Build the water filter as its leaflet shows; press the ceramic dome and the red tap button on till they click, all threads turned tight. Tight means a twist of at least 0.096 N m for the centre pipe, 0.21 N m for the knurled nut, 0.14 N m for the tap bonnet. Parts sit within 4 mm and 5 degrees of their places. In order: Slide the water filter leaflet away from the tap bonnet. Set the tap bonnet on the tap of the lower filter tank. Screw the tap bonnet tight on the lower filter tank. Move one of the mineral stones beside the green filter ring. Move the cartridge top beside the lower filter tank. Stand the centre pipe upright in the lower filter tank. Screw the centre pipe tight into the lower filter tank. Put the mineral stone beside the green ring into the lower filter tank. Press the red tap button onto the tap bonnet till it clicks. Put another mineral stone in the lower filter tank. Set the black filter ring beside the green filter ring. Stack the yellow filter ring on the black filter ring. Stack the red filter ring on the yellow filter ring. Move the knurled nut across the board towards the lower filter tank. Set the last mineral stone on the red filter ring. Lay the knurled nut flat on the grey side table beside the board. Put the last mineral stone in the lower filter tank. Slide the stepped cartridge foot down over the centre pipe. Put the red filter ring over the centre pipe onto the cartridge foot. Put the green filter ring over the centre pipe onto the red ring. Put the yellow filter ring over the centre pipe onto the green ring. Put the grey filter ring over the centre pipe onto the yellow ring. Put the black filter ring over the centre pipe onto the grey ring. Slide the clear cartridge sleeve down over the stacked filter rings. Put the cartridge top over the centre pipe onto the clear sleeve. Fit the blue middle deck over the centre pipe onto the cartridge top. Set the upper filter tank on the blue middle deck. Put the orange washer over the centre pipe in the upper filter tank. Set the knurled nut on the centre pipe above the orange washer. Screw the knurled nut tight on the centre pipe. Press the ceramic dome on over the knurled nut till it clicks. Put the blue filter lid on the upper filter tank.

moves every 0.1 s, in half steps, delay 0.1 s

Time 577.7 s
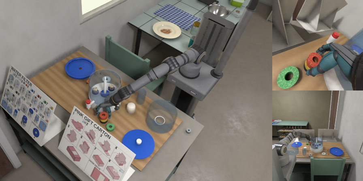C549 R480819465495595468405505530065t513500605i520578605m505577606e572741506

Rt500501500i500499500m500499500
Rt500502500m500499500
Rt500501500i500499500m500498500
Rt500503500i500496500m500495500
Rt500504500m500495500
Ri500496500m500495500
Rt500504500i500496500m500495500
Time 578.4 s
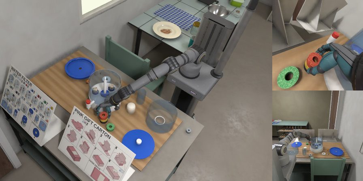C549 R480819465495595468405505530055t513505605i520573606m505571605e572741506

Ri500496500m500495500
Rt500504500i500496500m500495500
Rt500499500i500496500m501500500
Ri500495500
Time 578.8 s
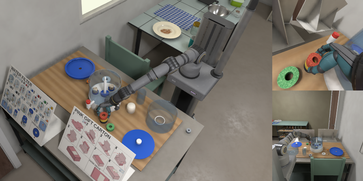C549 R480819465495595468405505530048t513508605i520569606m505567605e572741506

Ri500495500
Rt500501500i501500500m500499500
Rt500506500i500499500m499497500
Rt500511499i500497499m499495499
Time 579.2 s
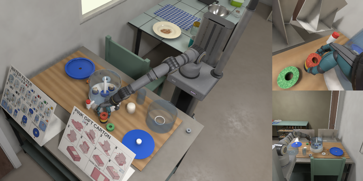C549 R480819465495595468405505530048t513506605i520565606m506567606e572741506

Rt500512499i499495499m500495498
hold
Rt501511499i499493499m500493499
hold
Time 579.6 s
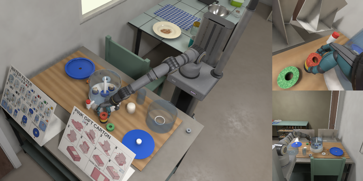C549 R480819465495595468405505530044t513509605i520566605m505566605e572741506

hold
R500480502
R500458500
R500426500
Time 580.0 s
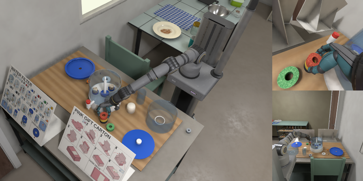C549 R480818465495595468405505530044t513508605i520565605m505565605e572740506

R500402500
R501382506500502500500
R499368512500504500500
R499364524500508500500
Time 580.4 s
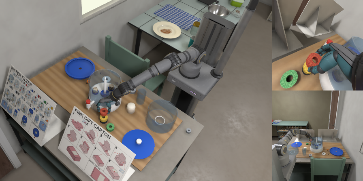C549 R480805465495595468405505530044t513508605i520565605m505565605e574732507

R498364536500512500500
R499376557500520500500
R499390577500526500500
R498412599500534500500
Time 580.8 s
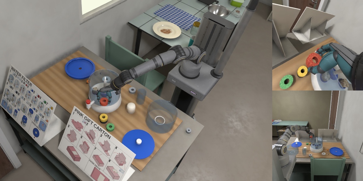C549 R480785470493595468407505535044t513508605i520565605m505565605e578720510

R496432617500540498500
R495448627500546498500
R495458631500548498500
R496468623500544500500
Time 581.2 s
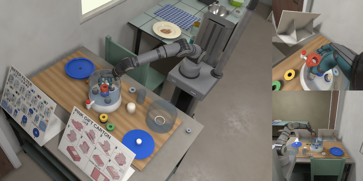C549 R479772486487594470415505553044t513508605i520565605m505565605e582711513

R497482609500538500500
R497502581500528500500
R498516555500520500500
R500518530
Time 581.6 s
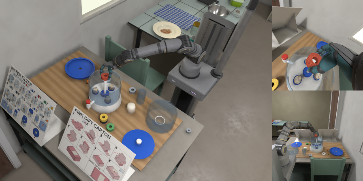C549 R479769504481594473429506570044t513508605i520565605m505565605e583707516

R500512514
hold
hold
hold
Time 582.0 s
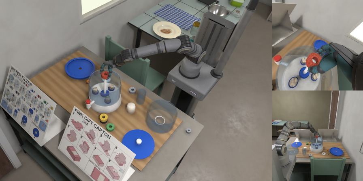C549 R479771508480594474432506573044t513508605i520565605m505565605e583708516

hold
R500514500502500500500
R498530500
R498544500
R498548500502500500500
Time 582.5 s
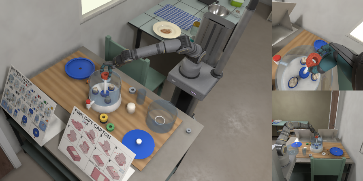C549 R479772508480594474432505573044t513508605i520565605m505565605e583708515

R500546502
R500544502
R500552500t500512499
R500564500
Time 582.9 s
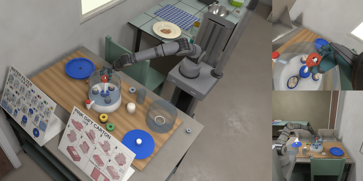C549 R479780508480595475432505573044t513508605i520565605m505565605e582711514

R500576500
R500584500
R500586500
R500586500
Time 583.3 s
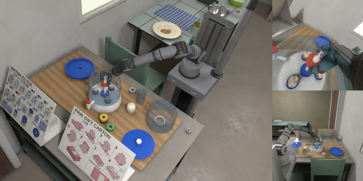C549 R479791508480595475432505573044t513508605i520565605m505565605e579716511

R500580500
R500568502
R500552502
R500536502
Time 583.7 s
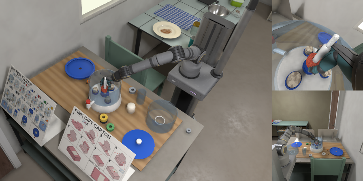C549 R479804508480595475432505573044t513508605i520565605m505565605e577722509

R500526500
R500518500
R500512500
hold
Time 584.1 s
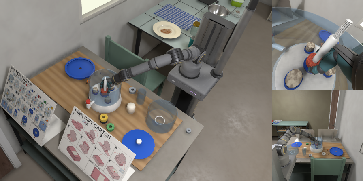C549 R479809508480595475432505573044t513508605i520565605m505565605e576725508

hold
hold
R500500500500502500500t500509500i500495500m500495499
Rt500503500i500498500m500498500
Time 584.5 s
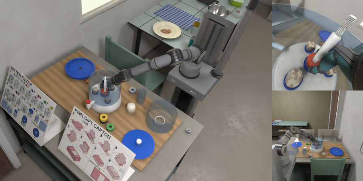C549 R479810508480595475432505573044t513508605i520565605m505565605e575726508

Rt500499500i500501500m500501500
R500496500t500499500i500502500m500502500
R500478500t500499500i500502500m500502500
R500456500500498500500t500498500i500503500m500503500
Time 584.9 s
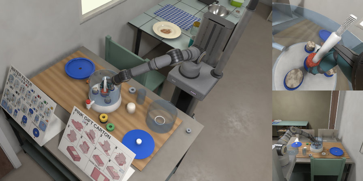C549 R479810508480595475433505574047t513506605i520566605m505566606e575726508

R500424500t500495500i500507500m500507500
R500400500t500495500i500508500m500509500
R500378500t500498500
R500364500i500503500
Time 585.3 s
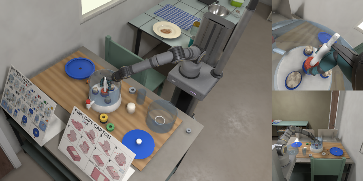C549 R478801508480595475432505573058t513503605i520573605m505573606e577721509

R502356498500498500500
R503360490500492500500
R509390459500472500500
R517428425500452502500
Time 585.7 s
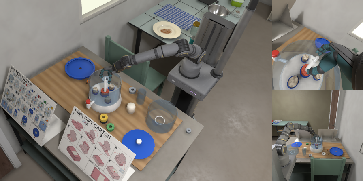C549 R479780508480595475431505573061t513502605i520576605m505576606e582711513

R521478409500440502500
R521512409500440502500
R517530425500450502500
R513530442500462502500
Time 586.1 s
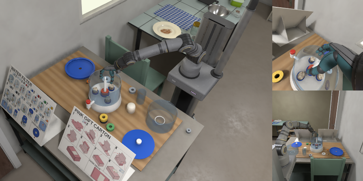C549 R482772496486595471415504552061t513502605i520576605m505576606e585706517

R508520465500476502500
hold
hold
hold
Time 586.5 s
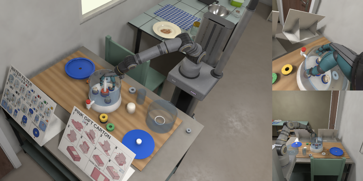C549 R483776488491595469407503537061t513502605i520576605m505576606e584706517

hold
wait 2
R500498500e499504508
Re501510510
Re503520512
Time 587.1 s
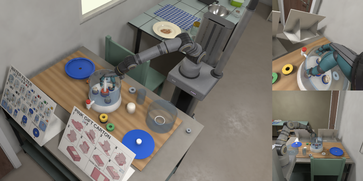C549 R483776488491595469407503536061t513502605i520576605m505576606e584706518

Re505528511
Re507534511
Re507538511
Re507542509
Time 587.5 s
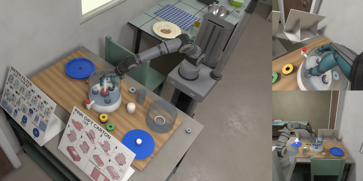C549 R483776488491595469407503536061t513502605i520576605m505576606e584709520

Re507544509
Re507544509
Re505544507
Re505540507
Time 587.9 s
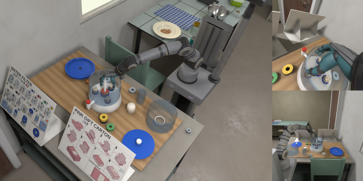C549 R483776488491595469407503536061t513502605i520576605m505576606e586716521

R500500500e503536506
Re502530504
R500502500
hold
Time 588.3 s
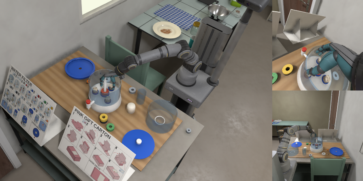C549 R483776488491595469407503536061t513502605i520576605m505576606e586722522

hold
hold
R503492488500492500500
R505486473500482500500
